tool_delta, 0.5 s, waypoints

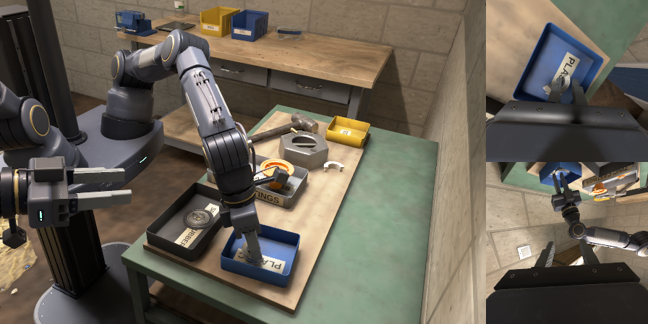R -175 353 460, 90 19 40, -41 0 91, 50. L 48 564 538, 29 95 -15, 8 -18 -98, 20. Base. Camera 1501, 2 55 84, 100 -4 0

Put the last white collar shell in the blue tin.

R500500500 L570444457501497511510 B500500500
